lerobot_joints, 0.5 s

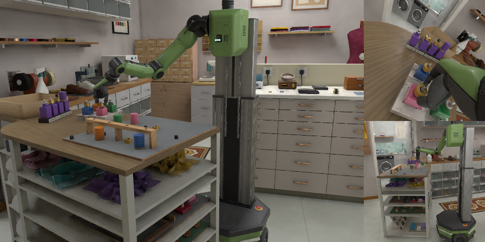R joints 21 38 80 -95 75, 492 -532 976, 1 0 -100, 5 -100 0, 15, tips 15 26 124, 15 68 125, 7 43 71, -10 40 64. Torso joints 825. Base. Camera 1714 593 1260, -86 -46 -24, -47 89 -2
{"j1.pos": 20.8, "j2.pos": 38.4, "j3.pos": 80.4, "j4.pos": -95.0, "j5.pos": 75.3, "grip.pos": 15, "thumb_x.pos": 15.3, "thumb_y.pos": 26.2, "thumb_z.pos": 124.3, "index_x.pos": 14.8, "index_y.pos": 68.2, "index_z.pos": 125.2, "middle_x.pos": 6.7, "middle_y.pos": 43.4, "middle_z.pos": 71.2, "ring_x.pos": -9.9, "ring_y.pos": 40.4, "ring_z.pos": 63.7, "t1.pos": 824.6, "forward.pos": 0.0, "left.pos": 0.0, "turn_left.pos": 0.0}

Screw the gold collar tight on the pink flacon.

{"j1.pos": 20.9, "j2.pos": 38.4, "j3.pos": 80.3, "j4.pos": -95.0, "j5.pos": 75.2, "grip.pos": 7, "thumb_x.pos": -3.7, "thumb_y.pos": 32.9, "thumb_z.pos": 124.4, "index_x.pos": 32.8, "index_y.pos": 62.5, "index_z.pos": 125.3, "middle_x.pos": 6.7, "middle_y.pos": 43.4, "middle_z.pos": 70.7, "ring_x.pos": -9.9, "ring_y.pos": 40.4, "ring_z.pos": 63.8, "t1.pos": 824.6, "forward.pos": 0.1, "left.pos": 0.0, "turn_left.pos": 0.0}
